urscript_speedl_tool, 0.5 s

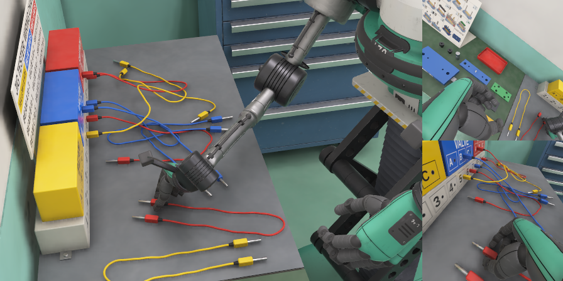R -151 923 945, -44 89 -3, -2 3 100, 10, tips 15 29 125, 15 66 125, 6 44 74, -10 40 66, -21 39 60. L 157 621 582, -47 57 68, 57 -40 72, 25, tips 15 -26 124, 21 -67 126, 4 -67 125, -12 -68 122, -27 -69 109. Base. Camera 939, -2 62 78, 100 3 0

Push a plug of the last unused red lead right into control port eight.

speedl(in_tool([0.000, 0.000, 0.000, 0.00, 0.00, 0.00]), a=5) # right
rq_move(255) # right
set_thumb([0.000, 0.012, 0.000]) # right
set_index([0.000, -0.011, 0.000]) # right
set_middle([0.000, 0.000, 0.000]) # right
set_ring([0.000, 0.000, 0.000]) # right
set_little([0.000, 0.000, 0.000]) # right
speedl(in_tool([0.000, 0.000, 0.000, 0.00, 0.00, 0.00]), a=5) # left
rq_move(187) # left
set_thumb([0.000, 0.000, 0.000]) # left
set_index([0.000, 0.000, 0.000]) # left
set_middle([0.000, 0.000, 0.000]) # left
set_ring([0.000, 0.000, 0.000]) # left
set_little([0.000, 0.000, 0.000]) # left
set_base([0.000, 0.000, 0.000])
